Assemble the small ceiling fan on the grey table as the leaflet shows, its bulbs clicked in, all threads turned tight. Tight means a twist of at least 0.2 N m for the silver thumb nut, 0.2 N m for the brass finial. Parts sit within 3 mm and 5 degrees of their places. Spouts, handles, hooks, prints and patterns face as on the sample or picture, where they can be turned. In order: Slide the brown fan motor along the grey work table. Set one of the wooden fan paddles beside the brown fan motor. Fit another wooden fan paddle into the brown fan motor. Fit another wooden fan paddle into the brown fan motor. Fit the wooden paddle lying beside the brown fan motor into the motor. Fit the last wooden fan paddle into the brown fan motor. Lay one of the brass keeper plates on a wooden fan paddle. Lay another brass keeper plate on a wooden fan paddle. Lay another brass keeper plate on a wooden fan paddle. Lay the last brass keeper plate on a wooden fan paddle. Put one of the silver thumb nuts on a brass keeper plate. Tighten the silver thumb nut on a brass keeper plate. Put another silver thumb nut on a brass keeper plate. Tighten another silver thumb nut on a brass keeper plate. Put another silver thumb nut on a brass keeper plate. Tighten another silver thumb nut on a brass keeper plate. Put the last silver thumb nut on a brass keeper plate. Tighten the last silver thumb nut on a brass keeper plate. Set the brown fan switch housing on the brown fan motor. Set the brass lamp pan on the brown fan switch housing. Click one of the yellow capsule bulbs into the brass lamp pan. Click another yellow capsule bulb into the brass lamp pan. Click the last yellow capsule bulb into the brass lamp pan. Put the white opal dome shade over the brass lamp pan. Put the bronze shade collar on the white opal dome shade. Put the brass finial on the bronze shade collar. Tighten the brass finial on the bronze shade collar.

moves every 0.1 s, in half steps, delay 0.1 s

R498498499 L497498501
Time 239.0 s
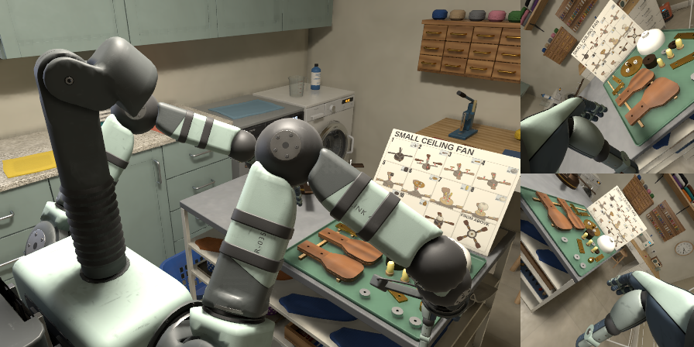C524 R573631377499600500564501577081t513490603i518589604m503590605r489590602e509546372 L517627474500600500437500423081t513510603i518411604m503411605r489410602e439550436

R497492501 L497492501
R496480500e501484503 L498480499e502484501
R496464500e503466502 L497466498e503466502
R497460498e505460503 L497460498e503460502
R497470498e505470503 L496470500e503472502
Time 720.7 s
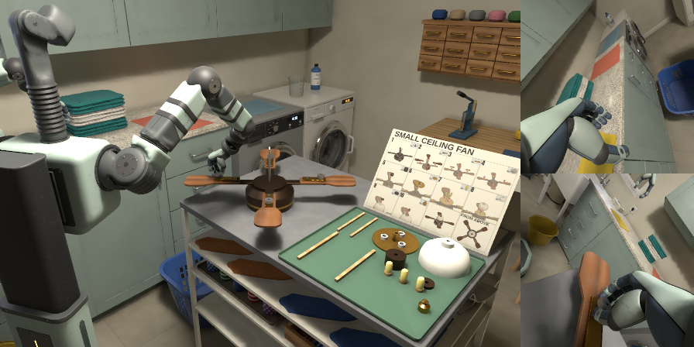C524 R458647573499600503414497551015t513526604i517553605m503554605r489548602e462553516 L314606598500600500490500401048t513491604i517430606m504430605r490429603e262562533

R501498503494544498500t498506498i500495498
R501498503497584501500
R500498500502604501500i500497499m500495497
R501498498502608501500m500495498
R501498498500608500500t499507499
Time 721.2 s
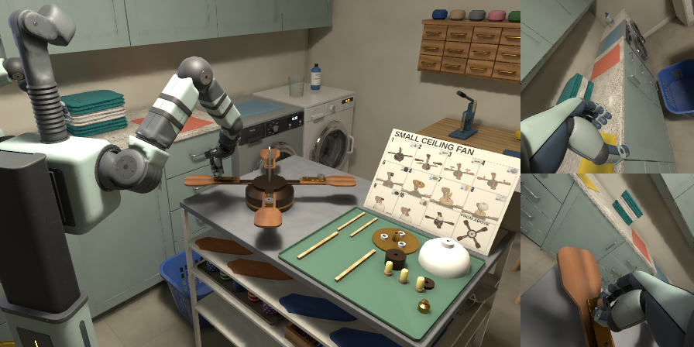C524 R458648573500600500457500590016t511524604i518552604m503553605r489548602e457547513 L314606598500600500489500401048t513491604i517430606m504430605r490429603e262562533

R501498498500610500500t500506499
R499498497501606498500
R499500497500604500500e417490526
R498500496500606500500e430504529
R498498496502606501500
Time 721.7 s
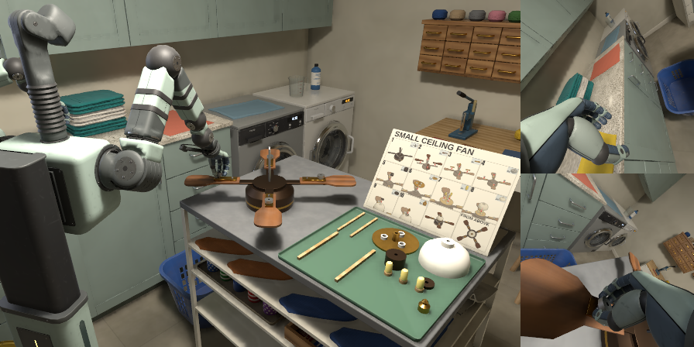C524 R459648574500600499550501587016t511525604i518553605m503554606r489548602e436539516 L314606598500600500490500401048t513491604i517430606m504430605r490429603e262562533

R498500496502608501500t501504499m501493497
R496500495499608502500
R493500496499610502500e475540548
R493502496499608502500e500546549
R493504496499608502500m500493497
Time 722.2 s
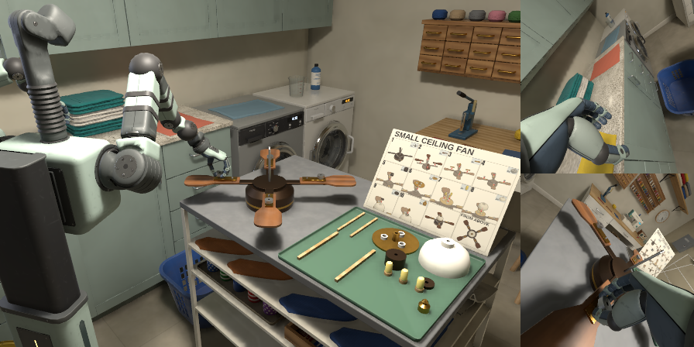C524 R460647573501600501600499507016t512526604i518554605m503555606r489548602e421545526 L314606598500600500489500401048t513491604i517430606m504430605r490429603e262562533

R492502497499606502500m500492497
R491502499501570503500i499495499
R491502499500528504500
hold
hold
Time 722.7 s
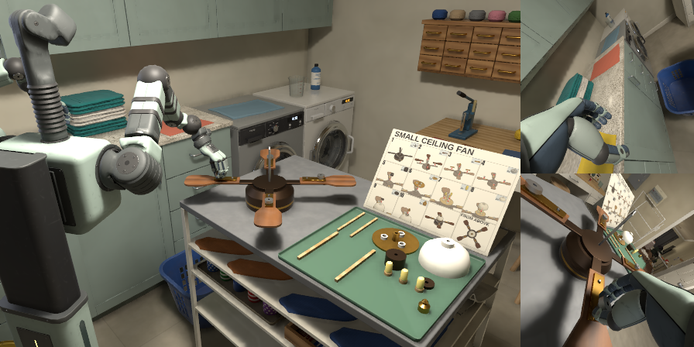C524 R460647573501600500586499448016t512526604i518554605m503555606r489548602e422555535 L314606598500600500489500401048t513491604i517430606m504430605r490429603e262562533

Rt500502500i500496499m501494498
Rt500501500i500498500m500498500
Rt499500500i500501500m500501500
Rt500499500r500501500
Rr500502500
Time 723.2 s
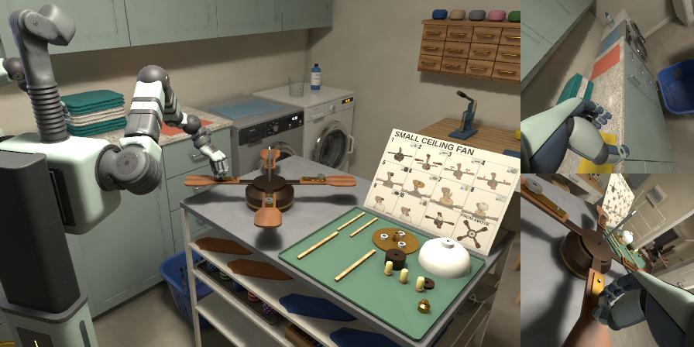C524 R460647573501600500586499448018t513526604i518556606m503557606r489548602e422555535 L314606598500600500490500401048t513491604i517430606m504430605r490429603e262562533

Rt500498500i500500499m500500499
Rt500497500i500501500m500502500r500503500
Rt500493500i500505500m500506499r500508500
Rt500493500i499506500m501506499r500511500
Ri499505499m501504499r500511500
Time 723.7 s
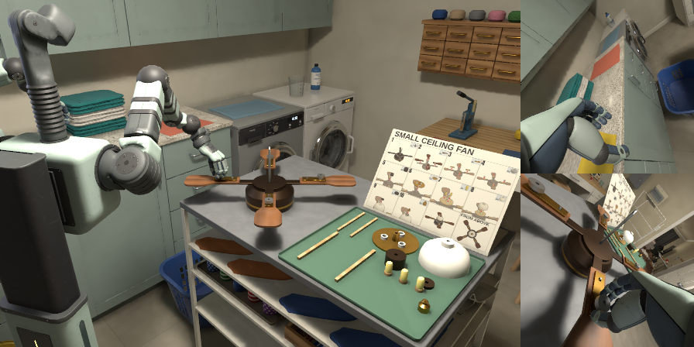C524 R459648573500600500586500449028t513521604i518560606m503561606r489554602e422555535 L314606598500600500490500401048t513491604i517430606m504430605r490429603e262562533

Ri499502500m501500500
Ri500499500m500499500
Ri500499500
R506496494
R510492492500496500500t500498500i500501500m500501500r500501500
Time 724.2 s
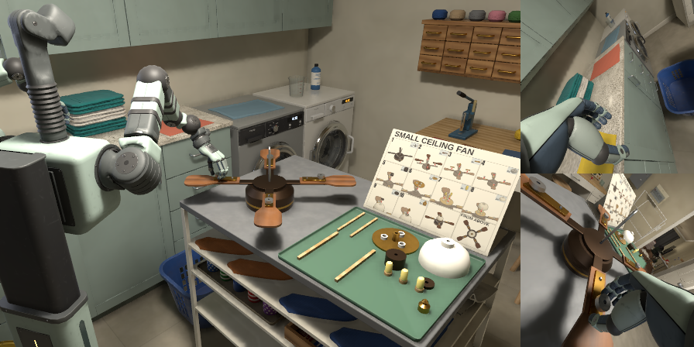C524 R459648573500600500586500449033t513517604i517562605m503563605r489563602e422555535 L314606598500600500489500401048t513491604i517430606m504430605r490429603e262562533

R509494494500460500500t500495500i500505500m500505500r500505500
R503496495500418500500t500494500
R499498497500396500500t500496500
R499498497500392500500
R501500498501392498500
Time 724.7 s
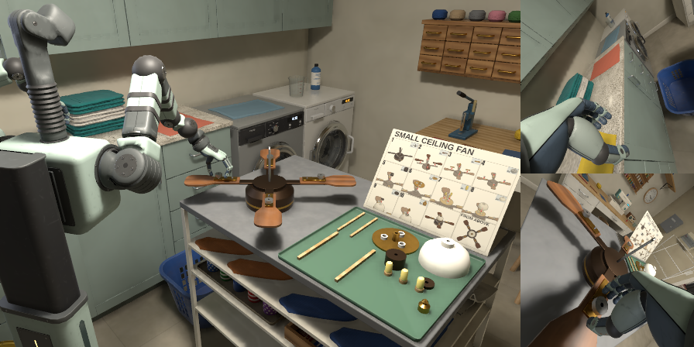C524 R460647572500600499600500505043t512512604i517567605m503567605r489567602e422547528 L314606598500600500489500401048t513491604i517430606m504430605r490429603e262562533

R500500500503392499500
R500500500500394500500
R500498500500396500500e585484452
R500498500500396500500e568492463
R498498499500396500500e571504469
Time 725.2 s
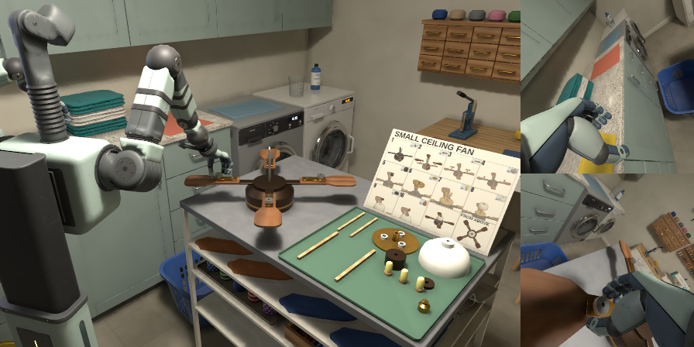C524 R459647573500600499553501585043t512512604i517567605m503568605r489568602e436539516 L314606598500600500489500401048t513491604i517430606m504430605r490429603e262562533

R498498499501392498500
R500500500501390498500
R501500498500388500500
R501500498500388500500
R499500497500390500500
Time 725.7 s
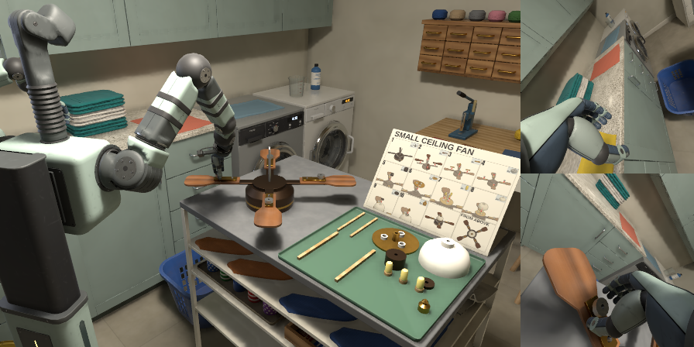C524 R459647573500600499459500591043t512512604i517567605m503568605r489568602e457544509 L314606598500600500489500401048t513491604i517430606m504430605r490429603e262562533

R499500497500390500500t500502500r500499500
R498500496500390500500t500505500i500496500m500496500r500496500
R498500496500392500500i500495500m500495500r500495500
R499500494498392499500
R500498496498390499500t500504500i500499500m500499500
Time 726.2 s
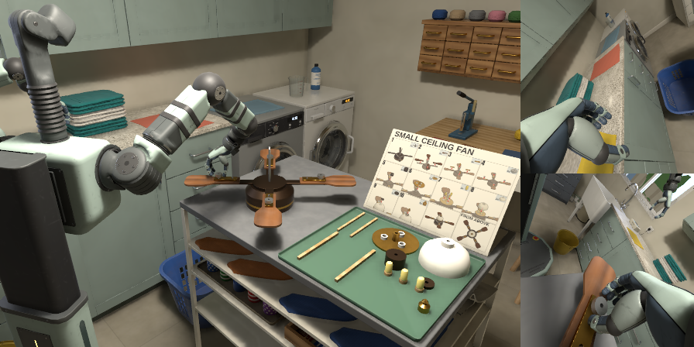C524 R459647573500600500401500515036t512515604i517563605m503564605r489564602e464558519 L314606598500600500489500401048t513491604i517430606m504430605r490429603e262562533

R500498496498392499500t500499500
R502500497498394499500t501500500i500499500m500499500
R500500496498424499500t500504500i500496500m500498500
R500498496500466500500t500499500i500501500m500501500
Rt500499500i500501500m500500501
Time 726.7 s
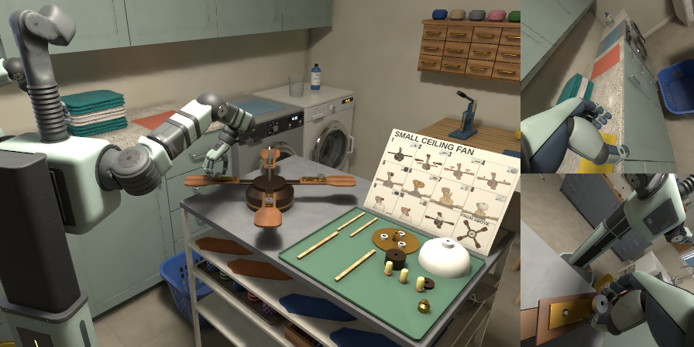C524 R459647573500600500423500437031t513518604i517561605m503562605r489563602e463573530 L314606598500600500489500401048t513491604i517430606m504430605r490429603e262562533

Rt500499500i501500500m500499500
Rt500504500i500496500m500495500r500496500
Rm500494500r500495500
Rt500505500i500496500m500495500
Rt500504500i500496500m500495500r500495500
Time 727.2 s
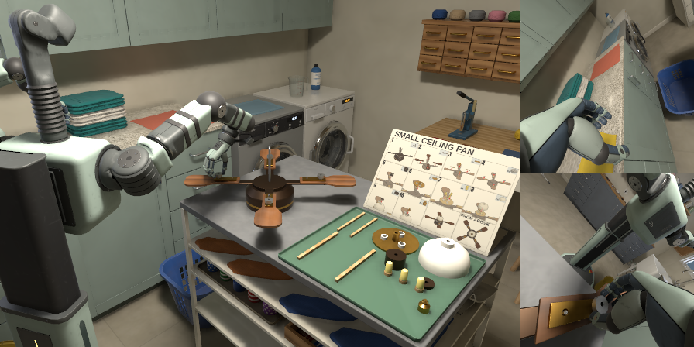C524 R459647573500600500423500436026t513520604i518559605m503558605r489559602e463573531 L314606598500600500489500401048t513491604i517430606m504430605r490429603e262562533

Rt500504500i500496500m500494500r500495500
Rt500499500i500495500r500495500
Ri500501500m500494500r500495500
Rt500504499i500499499m500499499r500495500
Rt501510498i500497499m500499499
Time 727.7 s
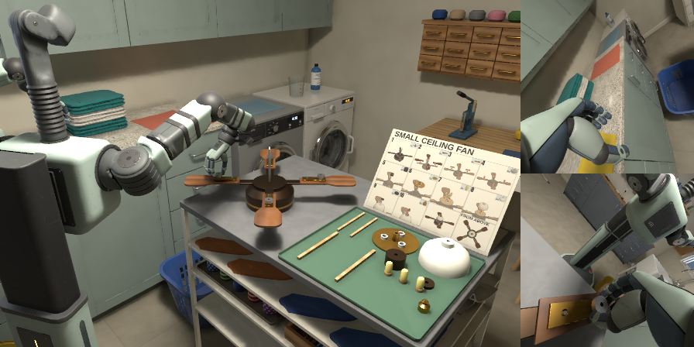C524 R459647573500600500423500436022t513520605i518556605m503552606r489552602e463573531 L314606598500600500489500401048t513491604i517430606m504430605r490429603e262562533

R501500498500502500500t500508499m500500499
R499500497500532500500
R498500496500574500500m500498499
R498500496502600501500e512444455
R498498496502606501500t503507498
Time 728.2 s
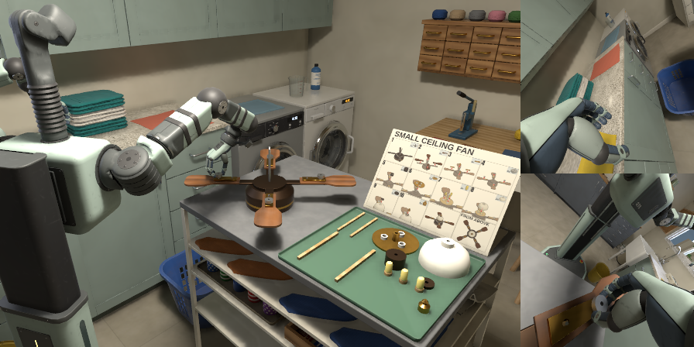C524 R459647573500600500406500466020t511522605i518555605m503553605r489549602e464570528 L314606598500600500489500401048t513491604i517430606m504430605r490429603e262562533

R498498496500608500500t504508498i499496499
R497500498500608500500t504509498
R497498498502610501500
R495498497502610501500t504509498i500497499
R495498497502608501500
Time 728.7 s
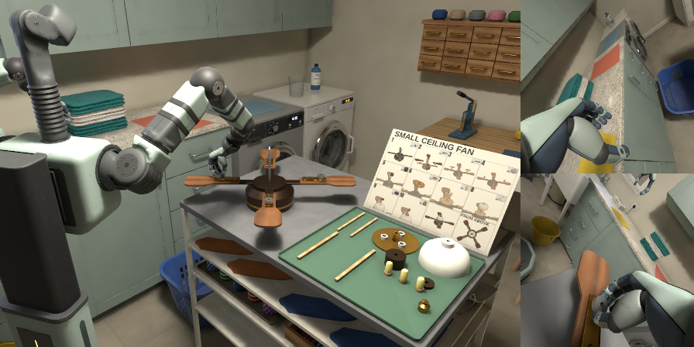C524 R459647573500600500419500559019t511522604i517555605m503552605r489549602e464553515 L315606598500600500489500401048t513491604i517430606m504430605r490429603e262562533

R495498497500608500500t505509498
R495498497500608500500
R495498497502608501500
R496498500502608501500
R496498500500606500500e408480534
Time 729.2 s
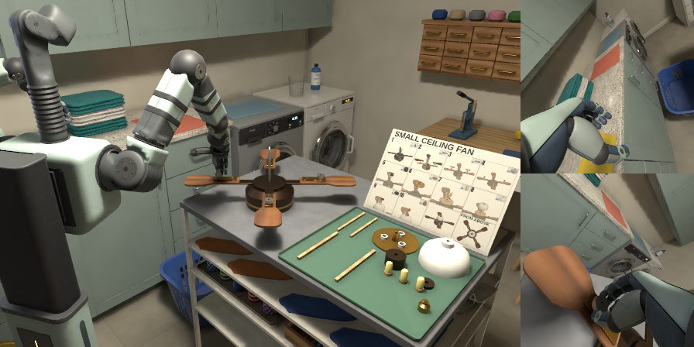C524 R460647573500600500504500600019t511523604i518556605m503553605r489549602e453542509 L314606598500600500490500401048t513491604i517430606m504430605r490429603e262562533

R496498500500604500500e408494541
R497498501502604501500
R497498501502606501500
R497496501501608498500
R500498500501610498500
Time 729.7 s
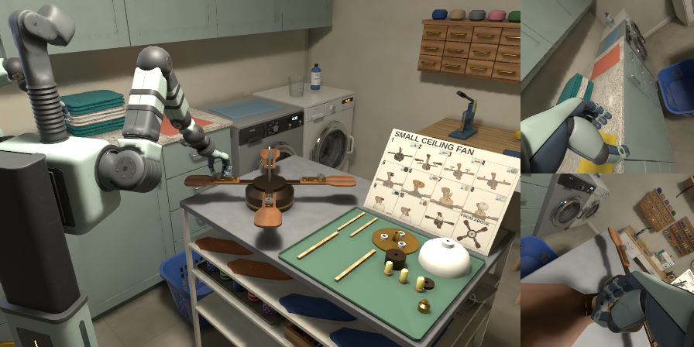C524 R460647572499600499583501555019t512523604i518556605m503553605r489549602e429540519 L314606598500600500490500401048t513491604i517430606m504430605r490429603e262562533

R502498501501610498500
R502498501500586500500
R502498501502544501500t504509498i500495499
hold
Rt505509498
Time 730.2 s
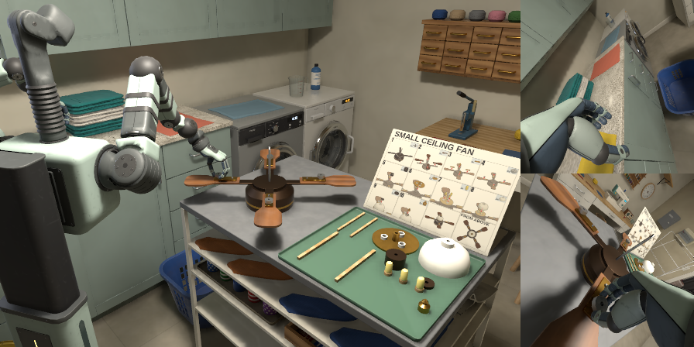C524 R460647572500600500600500490019t512522604i518555605m503553605r489549602e420548529 L314606598500600500490500401048t513491604i517430606m504430605r490429603e262562533

hold
R502498501t502504500i500498500m500499500
Rt499500500i499500500m500501500
R502498501500500500500i500501500r500501500
Rt500500499
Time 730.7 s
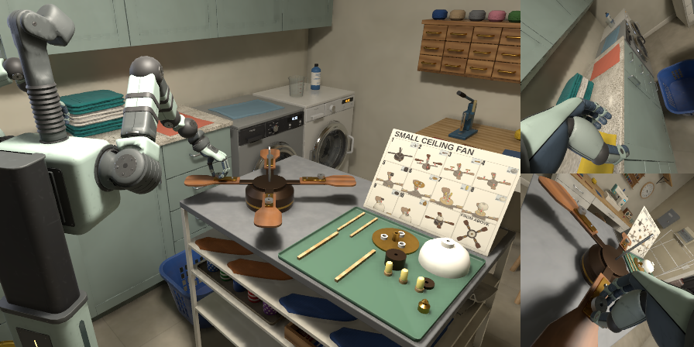C524 R460647572500600500600500490021t511521605i517556605m503553605r489549602e420548529 L314606598500600500489500401048t513491604i517430606m504430605r490429603e262562533

Rt501500500i500502500m500502500r500502500
Rt501499500i500502500r500502500
Rt501496500i500505500m500505500r500506500
Rt502495500i500505500m500508500r500509500
Rt501497500r500511500
hold
